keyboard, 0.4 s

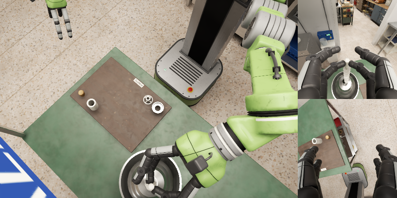R -351 778 569, -12 93 -35, -46 26 85, 126, tips 18 -74 147, 18 74 147, -18 74 147, -18 -74 147. L 5 454 -26, -76 46 -46, -52 0 85, 31, tips 19 24 147, 18 -24 147, -18 -11 142, -18 10 143. Base. Camera 1033, 1 95 31, 100 -1 0

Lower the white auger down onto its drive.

L> d3 f8 s5
